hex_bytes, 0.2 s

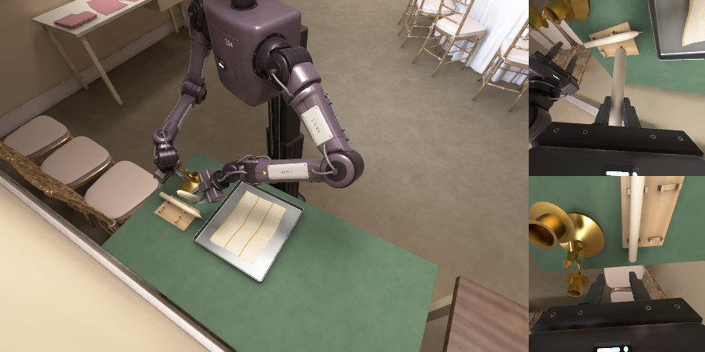R -461 899 678, -35 91 22, -52 1 -86, 44. L -299 810 518, -81 58 -11, 38 37 -85, 21. Base. Camera 1026, -4 80 60, 100 5 0

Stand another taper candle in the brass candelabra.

9469138228008008009A3812815647914762B39FFF800800800
